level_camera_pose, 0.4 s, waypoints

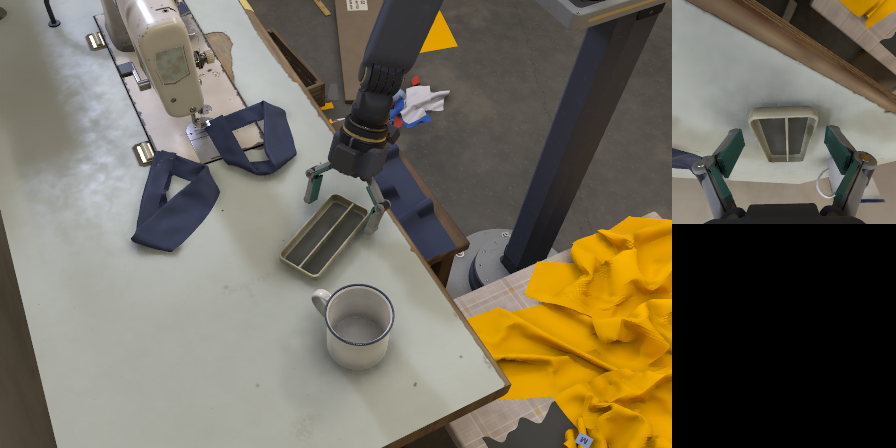R 16 797 632, -24 90 -36, 83 0 -55, 96. Camera 812, 1 79 61, 100 -1 0
R504699408476590464583500445096

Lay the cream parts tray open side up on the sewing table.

R505692410
